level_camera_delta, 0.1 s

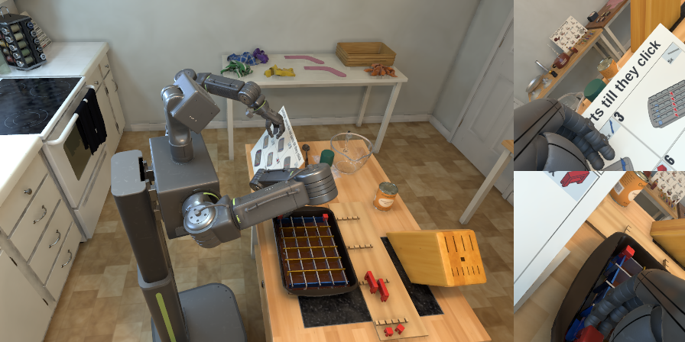R 116 917 840, -9 100 1, 99 9 7, 13, tips 12 26 104, 20 52 105, 5 52 105, -8 36 47, -18 35 43. L 93 721 1087, 6 100 -1, -99 6 11, 9, tips 13 -29 104, 20 -50 106, 5 -50 105, -8 -33 55, -18 -33 50. Base. Camera 1894, 2 64 77, 100 -3 0

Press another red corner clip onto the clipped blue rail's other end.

R500501500499503500487t502517494i499490497m500492496r500500500l501499501 L500500500500500500501t500501500m500500500r500500500l500500499 B500500500
